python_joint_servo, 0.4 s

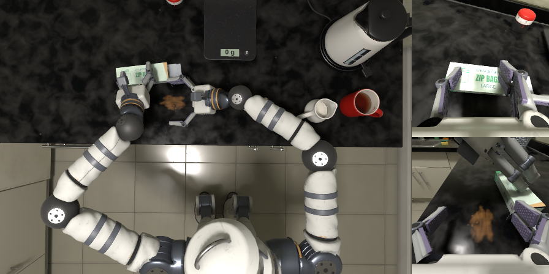R joints 127 3 72 64 -11 -34 106, 508 209 30, -2 91 -42, 100 2 0, 120. L joints -32 119 -116 108 58 57 75, 595 313 52, 76 8 -64, 20 -97 12, 75. Torso joints 323. Camera 385 110 959, 2 -2 -100, 1 -100 2
right.servo_j([2.214, 0.052, 1.251, 1.109, -0.195, -0.593, 1.843])
right.gripper.move(0.120)
left.servo_j([-0.560, 2.081, -2.023, 1.894, 1.020, 0.999, 1.300])
left.gripper.move(0.075)
torso.move(0.323)

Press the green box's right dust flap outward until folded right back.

right.servo_j([2.164, 0.009, 1.294, 0.968, -0.224, -0.645, 1.834])
left.servo_j([-0.564, 2.083, -2.025, 1.888, 1.023, 0.996, 1.301])
torso.move(0.322)
